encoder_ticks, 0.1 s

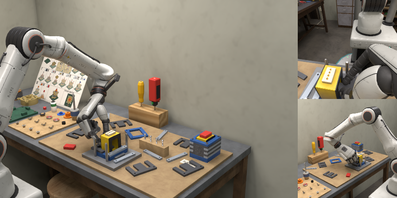R joints -5 31 93 -59 122 168, 490 -88 870, -4 -55 -84, -99 15 -5, 0, tips 19 52 177, 23 81 178, 9 63 94, -14 59 84, -31 57 77. Torso joints 407. Base. Camera -414 -1049 1496, 73 59 -33, 62 -78 -2
1993,2395,3111,1376,3436,3958,0,19,52,177,23,81,178,9,63,94,-14,59,84,-31,57,77,407,0,0,2048

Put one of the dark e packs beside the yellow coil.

1993,2396,3110,1375,3439,3956,9,21,44,176,21,88,178,9,63,100,-14,57,93,-30,56,84,407,0,0,2048
